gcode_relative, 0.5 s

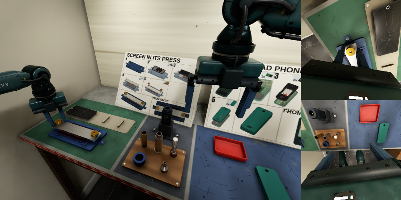R 407 -89 227, 0 0 -100, 0 -100 0, 110. L 481 481 43, 1 0 -100, 71 -71 0, 34. Base. Camera 118 16 415, 84 15 -52, 18 -98 0

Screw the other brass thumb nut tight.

T2 G91 G1 X0.0 Y0.0 Z0.5 A-0.3 B0.1 C64.2 S33.7
